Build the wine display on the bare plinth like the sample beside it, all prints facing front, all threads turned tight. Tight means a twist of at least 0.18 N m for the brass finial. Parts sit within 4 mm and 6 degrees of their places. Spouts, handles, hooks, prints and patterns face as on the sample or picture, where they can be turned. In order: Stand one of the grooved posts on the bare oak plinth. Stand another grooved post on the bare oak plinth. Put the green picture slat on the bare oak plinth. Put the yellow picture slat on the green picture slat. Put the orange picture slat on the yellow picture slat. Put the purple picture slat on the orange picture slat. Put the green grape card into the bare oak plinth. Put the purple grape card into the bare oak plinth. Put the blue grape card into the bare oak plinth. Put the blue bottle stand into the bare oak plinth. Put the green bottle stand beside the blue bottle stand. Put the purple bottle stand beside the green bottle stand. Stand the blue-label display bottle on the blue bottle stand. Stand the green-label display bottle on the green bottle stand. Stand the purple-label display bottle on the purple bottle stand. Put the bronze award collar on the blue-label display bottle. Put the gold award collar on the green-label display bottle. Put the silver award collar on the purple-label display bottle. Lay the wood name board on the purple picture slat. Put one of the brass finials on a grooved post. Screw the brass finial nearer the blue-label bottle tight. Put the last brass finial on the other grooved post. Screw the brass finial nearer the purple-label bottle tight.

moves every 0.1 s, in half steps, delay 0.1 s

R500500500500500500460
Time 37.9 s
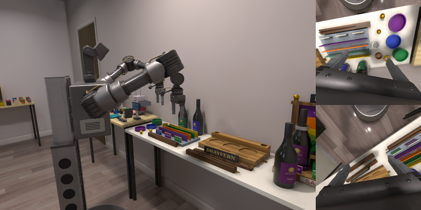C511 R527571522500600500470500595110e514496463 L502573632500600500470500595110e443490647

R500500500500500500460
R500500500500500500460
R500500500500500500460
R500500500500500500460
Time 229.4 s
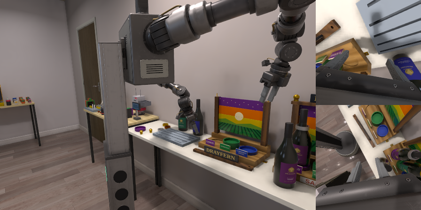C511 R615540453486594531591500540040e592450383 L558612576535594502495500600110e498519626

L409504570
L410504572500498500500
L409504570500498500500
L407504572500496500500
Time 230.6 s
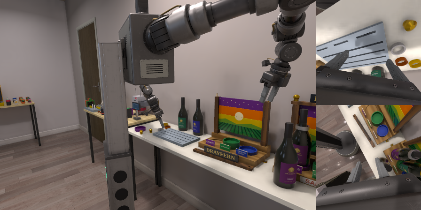C511 R615540453486594531591500540040e592450383 L501614622534594504488500599110e450493640

L407504572500498500500
L407504575500496500500
L410502572
L407504572500496500500
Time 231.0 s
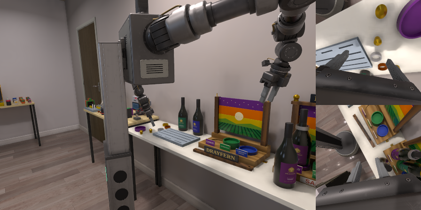C511 R615540453486594531591500540040e592450383 L482615637534594504487500599110e445488640

L409504570
L410506569501498501500
L418510563501498501500
L446522543e507536496
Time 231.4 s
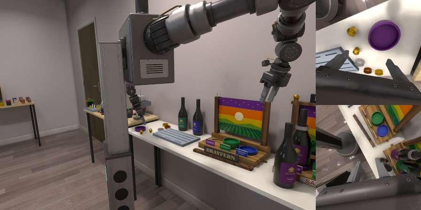C511 R615540453486594531591500540040e592450383 L462616653534594505485500599110e442489639

L472532521501498499500e510542493
L495524506
L497510500
L500500500
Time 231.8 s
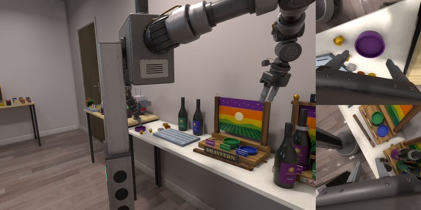C511 R615540453486594531591500540040e592450383 L458621656534594506484500599110e443495638

hold
hold
hold
hold
L500512500499500501500
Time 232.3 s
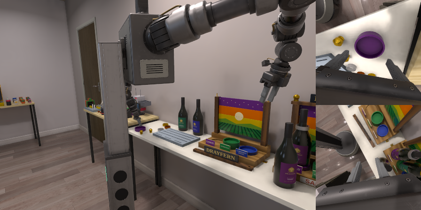C511 R615540453486594531591500540040e592450383 L458621656534594506484500599110e443495638

L500526500
L500540497
L499546499
L500540500
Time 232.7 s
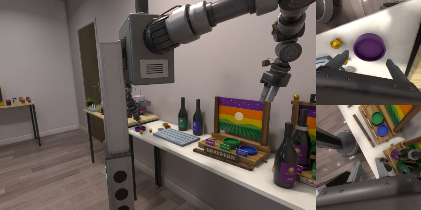C511 R615540453486594531591500540040e592450383 L458627656534594505484500599110e445503636

L500528500
L500514500
hold
hold
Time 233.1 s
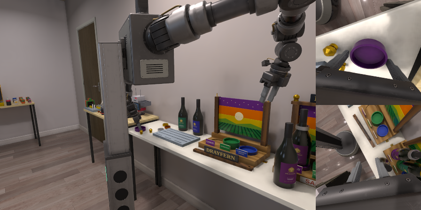C511 R615540453486594531591500540040e592450383 L458632656534594505484500599110e445507634

hold
L500500500500500500495
hold
hold
L500498500500500500495
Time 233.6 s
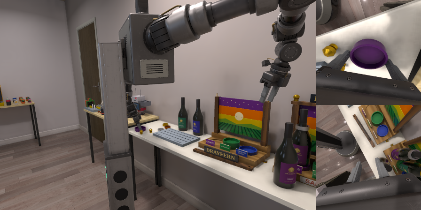C511 R615540453486594531591500540040e592450383 L458632656534594505484500599100e445507634

hold
L500500500500500500495
hold
L500500500500500500495
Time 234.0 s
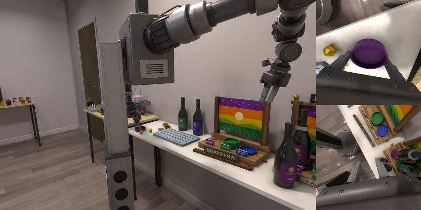C511 R615540453486594531591500540040e592450383 L458632656534594505484500599097e445507634

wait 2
L500486500
L501460499
L514444491
L533444474
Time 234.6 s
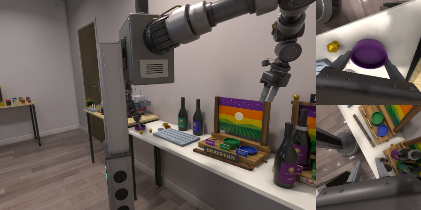C511 R615540453486594531591500540040e592450383 L460624654534594505484500599097e444499637

L560458455500502500500
L579476443500504500500
L590490437499504499500
L592494435499504499500
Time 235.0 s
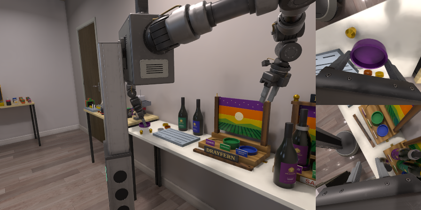C511 R615540453486594531591500540040e592450383 L476619642534594505486500599097e445491639

L590494434
L590494434500504497500
L592494432e533518503
L592494432500504500500e537524502
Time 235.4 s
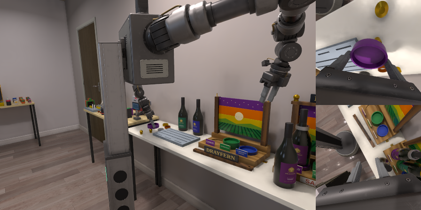C511 R615540453486594531591500540040e592450383 L492618630535594504488500599097e450494640

L594494432500504500500e538528500
L590494434e541532497
L593494434499502499500
L592494435499504499500
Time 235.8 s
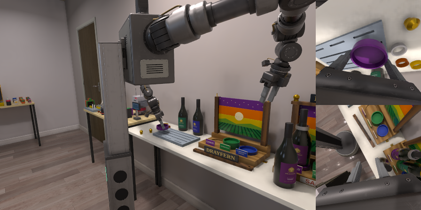C511 R615540453486594531591500540040e592450383 L511617616535594503490500600097e459500639

L592494432
L592492432501504499500
L592494432
L593494434500504500500e577538482
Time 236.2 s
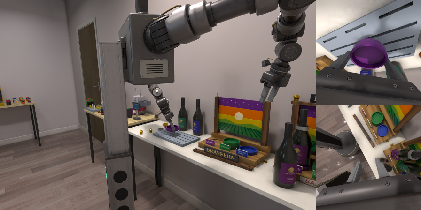C511 R615540453486594531591500540040e592450383 L531616602536593503493500600097e471509636

L592494435500504500500e583534479
L590494434e586534474
L590492434501502499500e585532468
L592492432500504497500e588530462
